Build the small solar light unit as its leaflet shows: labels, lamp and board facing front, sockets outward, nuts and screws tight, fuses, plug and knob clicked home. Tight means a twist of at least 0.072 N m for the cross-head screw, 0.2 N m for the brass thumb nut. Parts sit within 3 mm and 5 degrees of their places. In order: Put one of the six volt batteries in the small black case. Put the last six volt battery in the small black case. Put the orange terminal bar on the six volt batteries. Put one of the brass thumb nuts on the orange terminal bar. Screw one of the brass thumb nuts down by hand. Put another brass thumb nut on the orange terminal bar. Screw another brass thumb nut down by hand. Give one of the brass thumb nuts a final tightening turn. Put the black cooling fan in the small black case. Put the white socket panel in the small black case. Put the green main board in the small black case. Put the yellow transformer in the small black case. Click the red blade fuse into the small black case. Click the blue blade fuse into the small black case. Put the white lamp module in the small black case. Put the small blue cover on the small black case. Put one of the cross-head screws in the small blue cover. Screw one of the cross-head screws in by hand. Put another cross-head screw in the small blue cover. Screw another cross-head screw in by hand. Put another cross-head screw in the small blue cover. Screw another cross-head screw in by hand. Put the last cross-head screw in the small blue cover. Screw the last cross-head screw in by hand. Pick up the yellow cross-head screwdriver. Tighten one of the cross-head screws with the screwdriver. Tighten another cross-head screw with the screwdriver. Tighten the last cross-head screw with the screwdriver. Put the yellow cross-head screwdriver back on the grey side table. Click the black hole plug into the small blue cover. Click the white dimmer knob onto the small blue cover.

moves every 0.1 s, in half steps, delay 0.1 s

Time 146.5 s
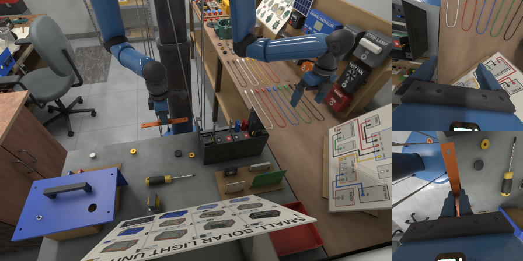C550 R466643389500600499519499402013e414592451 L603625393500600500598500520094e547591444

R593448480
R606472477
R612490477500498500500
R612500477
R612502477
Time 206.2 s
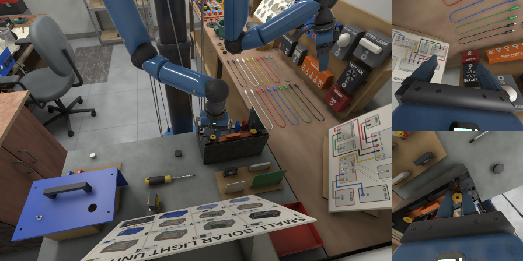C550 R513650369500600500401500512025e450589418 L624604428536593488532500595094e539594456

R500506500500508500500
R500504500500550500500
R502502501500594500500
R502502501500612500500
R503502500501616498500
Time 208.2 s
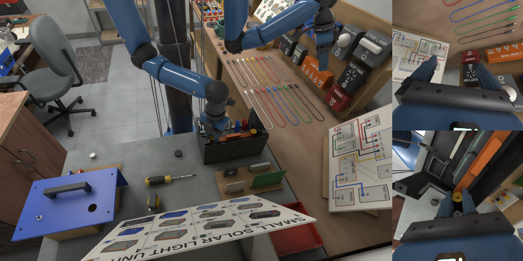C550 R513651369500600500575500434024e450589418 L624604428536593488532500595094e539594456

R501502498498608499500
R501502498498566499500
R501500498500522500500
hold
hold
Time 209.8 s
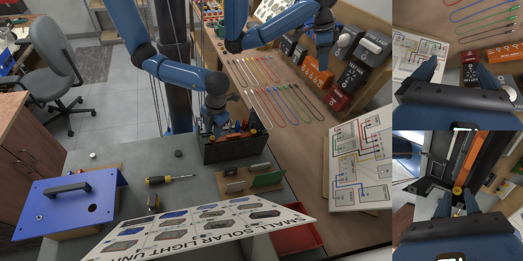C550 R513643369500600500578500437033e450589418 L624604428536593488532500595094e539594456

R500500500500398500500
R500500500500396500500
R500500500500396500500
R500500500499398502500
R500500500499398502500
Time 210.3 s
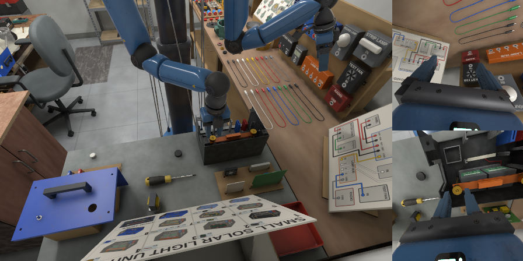C550 R514643369501600500595499532033e450589418 L624604428536593488532500595094e539594456

R500498500500396500500
R500498500500398500500
R499500502500398500500
R499500502500396500500
R500500500500398500500
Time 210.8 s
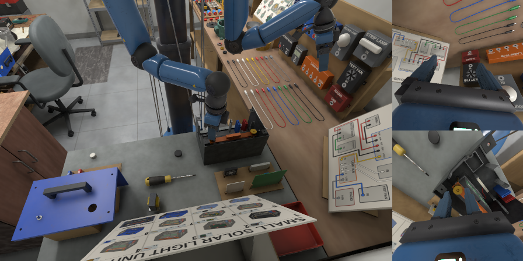C550 R514643369500600500525500597033e450589418 L624604428536593488532500595094e539594456

R500500500500398500500
R500500500500396500500
R500500500500396500500
R500504500500396500500
R500528500500392500500
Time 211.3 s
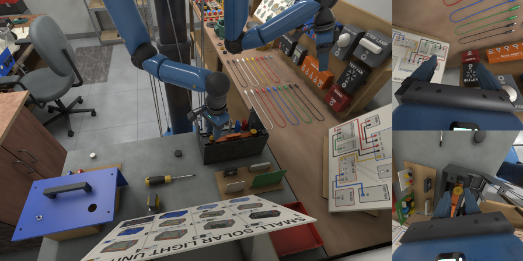C550 R514643369500600500440500580033e450589418 L624604428536593488532500595094e539594456

R500550500498396499500
R497538500498436499500
R499512502500478500500
R500500500
hold
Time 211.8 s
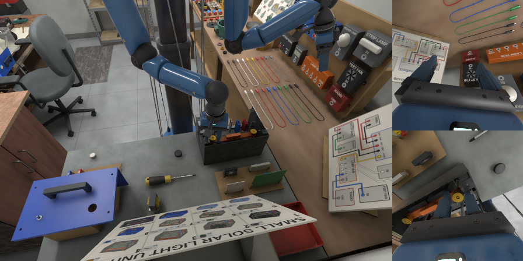C550 R513651369500600500401500512033e450589418 L624604428536593488532500595094e539594456

hold
R500500500500500500467
hold
hold
hold
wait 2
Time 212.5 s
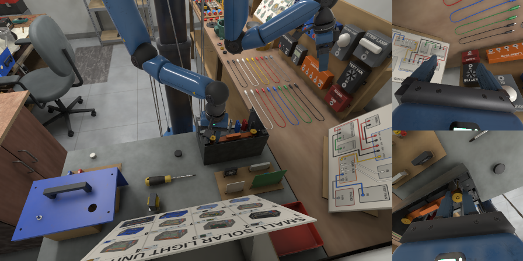C550 R513651369500600501401500512025e450588418 L624604428536593488532500595094e539594456

R500498500498524499500
R500498500498568499500
R502498501500596500500
R503498500500604500500
R503498500500606500500
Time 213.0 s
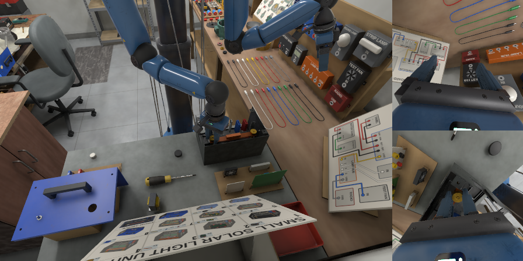C550 R513651369500600500421500562025e450589418 L624604428536593488532500595094e539594456

R503498500500606500500
R503498500500604500500
R503498500500604500500
R503498500500606500500
R504498498500606500500
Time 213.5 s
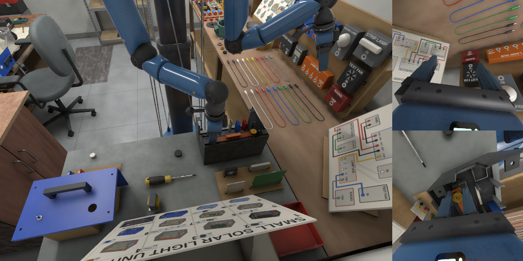C550 R513651369500600500501500600025e450589418 L624604428536593488532500595094e539594456

R503498497500606500500
R501498498498606499500
R501498498498606499500
R501498498500606500500
R501498498500604500500
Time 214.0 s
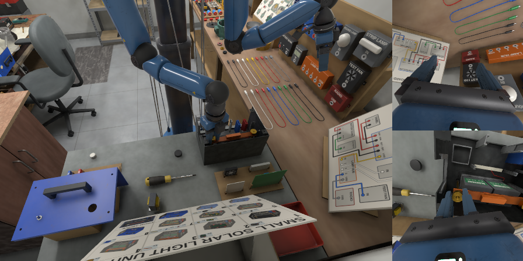C550 R513651369500600500586500551025e450589418 L624604428536593488532500595094e540594456

R501498498498604499500
R501498498498606499500
R501498498500606500500
R501498498500606500500
R501498498500606500500
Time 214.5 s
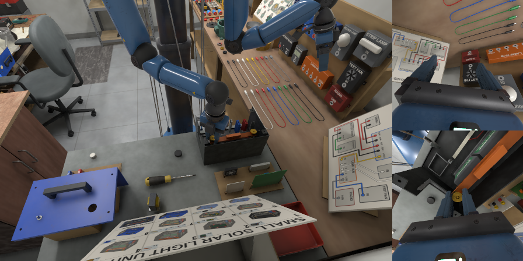C550 R513651369500600500584500445025e450589418 L624604428536593488532500595094e539594456

R501498498500606500500
R501498498499606502500
R501498498499580502500
R501498498500536500500
hold
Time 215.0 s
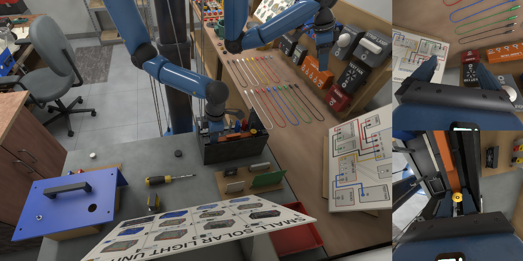C550 R513651369500600500512500401025e450589418 L624604428536593488532500595094e539594456

hold
R501498498500500500510
R501498498500500500508
hold
hold
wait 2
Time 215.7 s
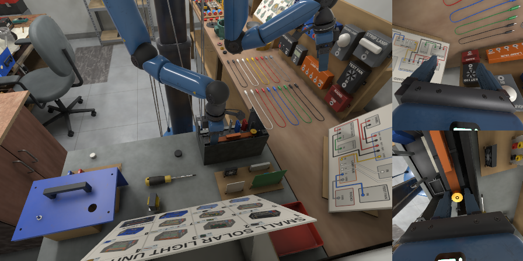C550 R514651369500600500511500401033e450588418 L624604428536593488532500595094e539594456

R499496502500492500500
R499470502500450500500
R499448502500406500500
R500462500500394500500
R500488500500396500500
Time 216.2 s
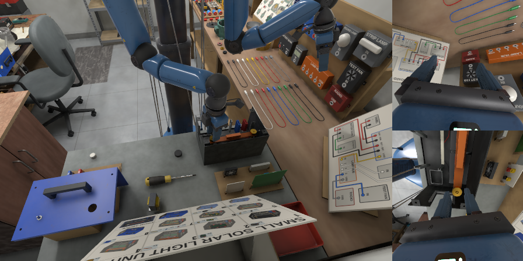C550 R514644369500600500556500417033e450589418 L624604428536593488532500595094e539594456

R500500500500396500500
R500500500500396500500
R500500500500398500500
R500500500500398500500
R499500502500396500500
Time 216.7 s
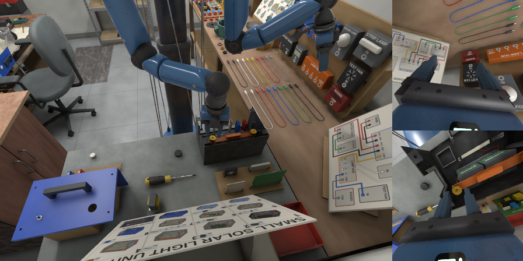C550 R514643369500600500600500502033e450589418 L624604428536593488532500595094e539594456

R500500500500396500500
R500500500499398502500
R500498500499398502500
R500498500500398500500
R500500500500398500500
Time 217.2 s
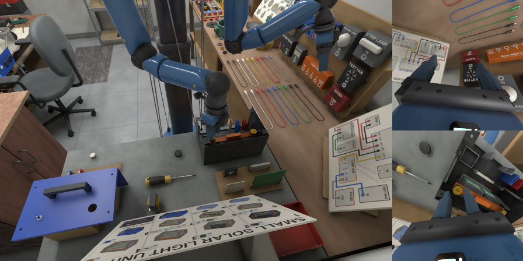C550 R514643369500600500553500585033e450589418 L624604428536593488532500595094e539594456

R500500500500396500500
R499500502500396500500
R500500500500398500500
R500500500500398500500
R500498500500398500500
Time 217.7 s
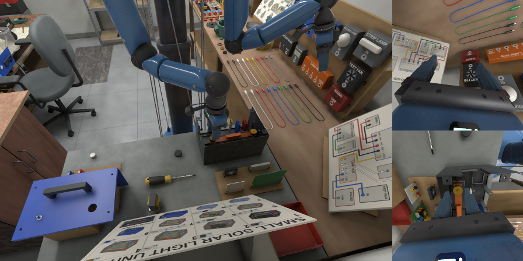C550 R514644369500600500457500590033e450589418 L624604428536593488532500595094e539594456

R498504499499396502500
R500528500500390500500
R499550502500394500500
R499538502500434500500
R500512500
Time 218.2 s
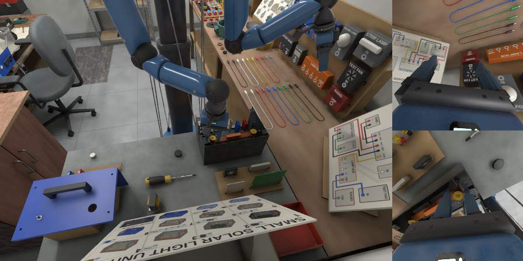C550 R513651369499600500401499516033e450588418 L624604428536593488532500595094e539594456

R500500500498498499500
hold
hold
hold
R500500500500500500467
hold
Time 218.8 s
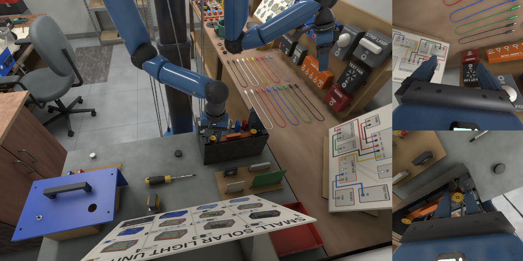C550 R513651369500600500401500512033e450589418 L624604428536593488532500595094e539594456

hold
hold
hold
hold
R501498498500524500500
R501498498500568500500
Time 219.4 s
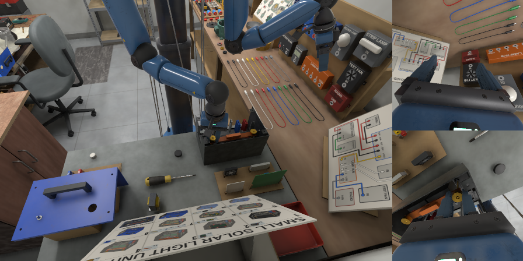C550 R513651369500600500401500512024e450589418 L624604428536593488532500595094e539594456

R501498498500596500500
R501498498500604500500
R501498498500606500500
R501498498500606500500
R501498498500606500500
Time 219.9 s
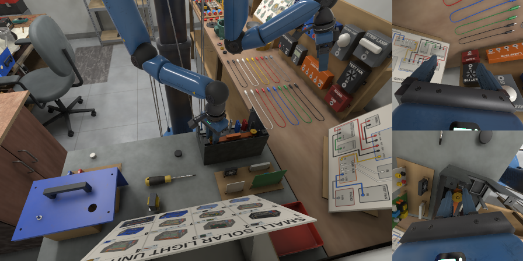C550 R513651369500600500435500576024e450589418 L624604428536593488532500595094e539594456

R501498498500606500500
R501498498500606500500
R501498498500608500500
R501498498500606500500
R501498498498606499500
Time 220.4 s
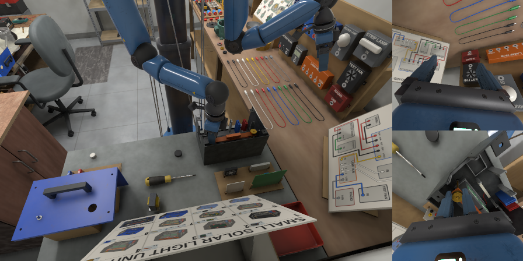C550 R513651369500600500540500591024e450589418 L624604428536593488532500595094e539594456

R501498498498606499500
R501498498500606500500
R501498498500606500500
R501498498500606500500
R501498498500606500500
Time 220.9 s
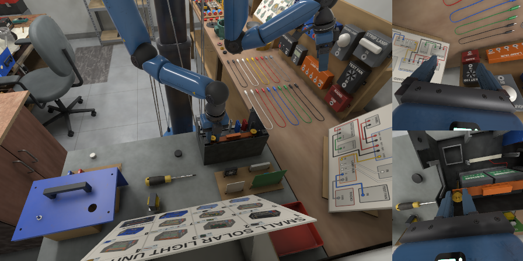C550 R513651369500600500599500513024e450589418 L624604428536593488532500595094e539594456

R501498498499606502500
R501498498499604502500
R501498498500604500500
R501498498500606500500
R501498498500606500500
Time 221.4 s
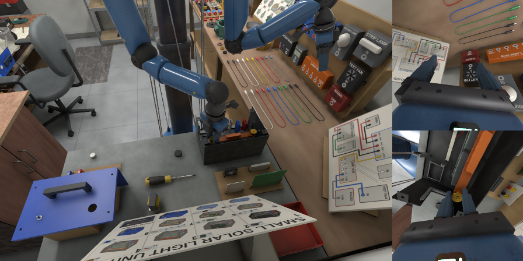C550 R513651369500600500563500423024e450589418 L624604428536593488532500595094e539594456

R501498498500580500500
R501498498500538500500
hold
hold
R501498498500500500510
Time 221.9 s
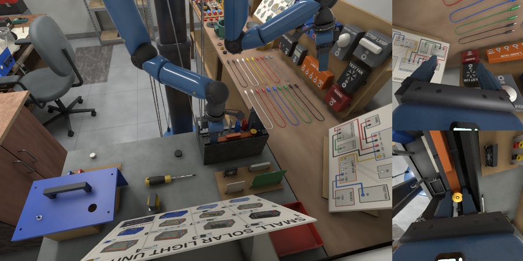C550 R513652369500600500511500401024e450589418 L624604428536593488532500595094e539594456

R501498498498500499509
hold
R500500500500498500500
R499496502502490501500
R499470502500450500500
R498448499500406500500
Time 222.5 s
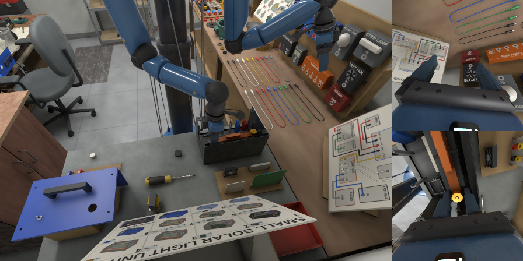C550 R514651369500600500513500401033e450589418 L624604428536593488532500595094e539594456

R497462500500392500500
R500486500500396500500
R500500500500398500500
R500500500500396500500
R500500500499396502500
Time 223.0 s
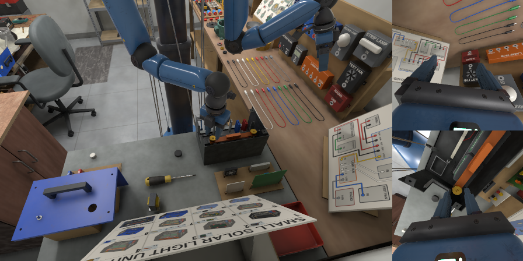C550 R514644369500600500589500454033e450589418 L624604428536593488532500595094e539594456

R500500500499398502500
R500500500500398500500
R499500502500396500500
R499500502500398500500
R500500500500398500500
